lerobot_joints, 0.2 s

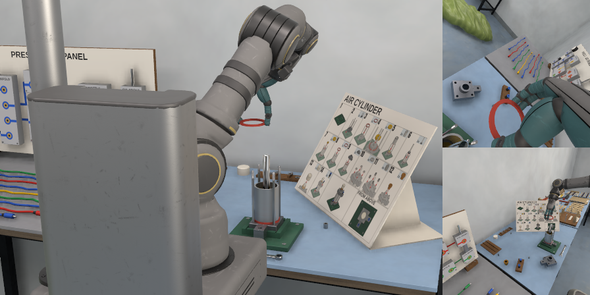R joints 37 39 45 73 11 75 -91, 521 39 1069, 0 0 -100, 2 100 0, 55, tips 13 5 105, 18 72 106, 3 72 105. Torso joints 582. Base. Camera -842 -407 1414, 90 34 -27, 35 -94 -2
{"j1.pos": 36.9, "j2.pos": 39.3, "j3.pos": 45.2, "j4.pos": 73.2, "j5.pos": 10.7, "j6.pos": 75.4, "j7.pos": -90.6, "grip.pos": 68, "thumb_x.pos": 12.7, "thumb_y.pos": 4.8, "thumb_z.pos": 104.6, "index_x.pos": 18.0, "index_y.pos": 71.8, "index_z.pos": 105.7, "middle_x.pos": 3.3, "middle_y.pos": 72.2, "middle_z.pos": 105.5, "t1.pos": 582.2, "forward.pos": 0.0, "left.pos": 0.0, "turn_left.pos": 0.0}

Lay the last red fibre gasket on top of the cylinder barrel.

{"j1.pos": 41.9, "j2.pos": 40.8, "j3.pos": 44.4, "j4.pos": 79.5, "j5.pos": 9.8, "j6.pos": 73.1, "j7.pos": -98.6, "grip.pos": 50, "thumb_x.pos": 13.6, "thumb_y.pos": 14.1, "thumb_z.pos": 104.6, "index_x.pos": 17.7, "index_y.pos": 65.6, "index_z.pos": 105.6, "middle_x.pos": 3.4, "middle_y.pos": 68.0, "middle_z.pos": 105.4, "t1.pos": 582.2, "forward.pos": -0.1, "left.pos": 0.0, "turn_left.pos": 0.0}
